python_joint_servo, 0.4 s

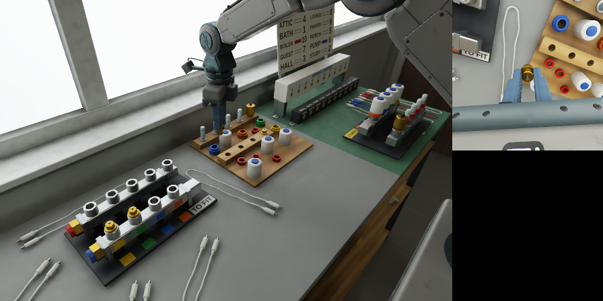R joints -6 46 -5 74 4 60 -25, 682 29 177, 0 0 -100, 42 -91 0, 17. Torso joints 556. Base. Camera 189 502 571, 57 -58 -58, -71 -70 0
arm.servo_j([-0.101, 0.808, -0.094, 1.287, 0.078, 1.049, -0.438])
arm.gripper.move(0.017)
torso.move(0.556)
base.move(0.000, 0.000, 0.000)

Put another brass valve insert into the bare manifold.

arm.servo_j([-0.297, 0.801, -0.081, 1.264, 0.068, 1.078, -0.227])
arm.gripper.move(0.000)
